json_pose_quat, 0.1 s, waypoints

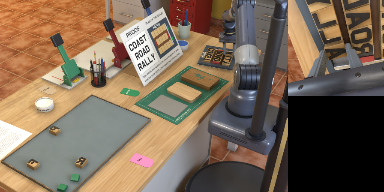R 342 -471 42, -10 -3 -99, 96 24 -11, 41. Base. Camera -417 1539 1189, 46 -68 -57, -83 -56 0
{"arm": {"position": [0.342, -0.471, 0.042], "rotation": [0.031, -0.615, -0.787, 0.045], "gripper": 0.041}, "base": [0.000, 0.000, 0.000]}

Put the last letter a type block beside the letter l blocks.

{"arm": {"position": [0.340, -0.470, 0.035], "rotation": [0.001, -0.616, -0.788, 0.006], "gripper": 0.035}}
